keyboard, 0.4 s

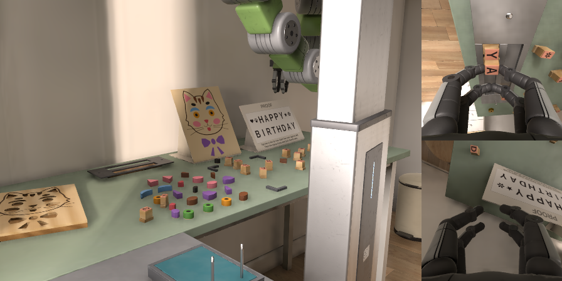R 319 190 1906, 0 100 0, -41 0 -91, 28, tips 18 -22 146, 18 22 147, -18 22 146, -18 -22 146. L 502 355 1455, 13 97 22, -66 -9 74, 17, tips 18 16 145, 18 -17 145, -18 -5 141, -18 5 141. Base. Camera 1170, 0 22 98, 100 0 0

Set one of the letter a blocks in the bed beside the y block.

L> d1 f7 w2 k1 q1 j1 x15
